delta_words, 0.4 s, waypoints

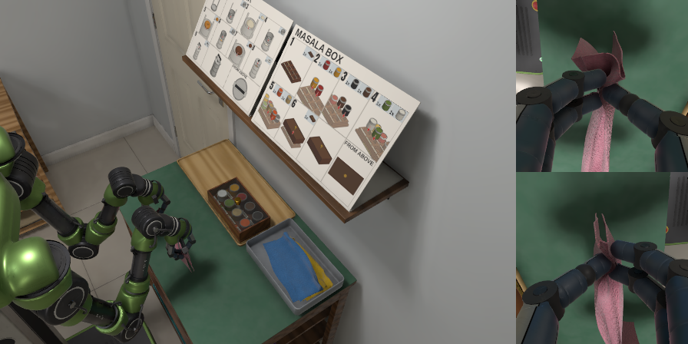R -250 1192 772, 4 100 3, -86 5 -51, 0, tips 0 0 144, 12 16 145, -12 12 146. L -362 1192 931, 5 100 3, 82 -5 57, 0, tips 0 9 143, 12 -5 145, -12 -6 145. Base. Camera 1343, 0 72 69, 100 0 0

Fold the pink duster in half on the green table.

Rt500507497i500499500m500491497 L right 0t500495498i500503498m500504498 B500500500
